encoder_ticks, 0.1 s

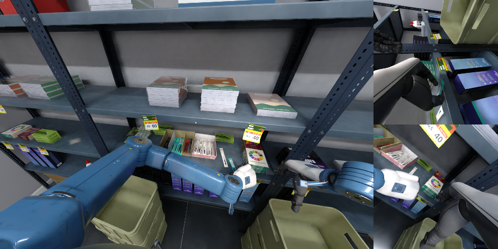R joints 6 83 -13 144 48 -71 60, 513 -363 158, 0 0 -100, 100 0 0, 136, tips 21 -16 175, 30 149 177, 6 149 178, -18 150 173, -40 147 146. L joints 68 11 -104 108 0 -67 28, 648 -207 23, 76 13 -64, -22 97 -6, 18, tips 21 -38 177, 21 -95 178, 9 -61 104, -14 -58 94, -31 -56 84. Torso joints 444. Camera 144 11 697, 81 15 -56, 18 -98 0
2111,2994,1902,3691,2599,1238,2735,136,21,-16,175,30,149,177,6,149,178,-18,150,173,-40,147,146,2820,2172,864,3272,2045,1289,2366,18,21,-38,177,21,-95,178,9,-61,104,-14,-58,94,-31,-56,84,444

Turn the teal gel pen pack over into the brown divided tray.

2110,2995,1902,3692,2599,1239,2736,136,21,-15,175,30,148,177,6,149,178,-18,150,173,-40,147,146,2839,2166,865,3297,2069,1263,2354,18,22,-38,177,21,-94,178,9,-61,104,-14,-58,94,-30,-55,85,444
